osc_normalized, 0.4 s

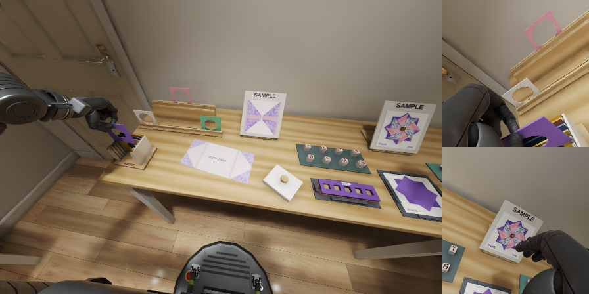R 421 -531 267, 0 0 -100, 95 -30 0, 96, tips 15 -12 123, 21 106 124, 4 106 125, -13 107 122, -28 104 102. L 445 410 170, 13 2 -99, -99 -2 -13, 0, tips 17 -38 106, 19 -51 108, 6 -45 62, -10 -43 56, -22 -41 51. Base. Camera 132 10 493, 63 9 -77, 13 -99 -2

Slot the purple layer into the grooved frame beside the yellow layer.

[0.000, 0.000, 0.000, 0.000, 0.000, 0.000, -1.00, 0.000, 0.000, 0.000, 0.000, 0.000, 0.000, 0.000, 0.000, 0.000, 0.000, 0.000, 0.000, 0.000, 0.000, 0.000, -0.001, 0.001, -0.258, 0.000, 0.000, 0.000, 1.00, 0.000, 0.000, 0.000, 0.000, 0.000, 0.000, 0.000, 0.000, 0.000, 0.000, 0.000, 0.000, 0.000, 0.000, 0.000, 0.000, 0.000, 0.000]
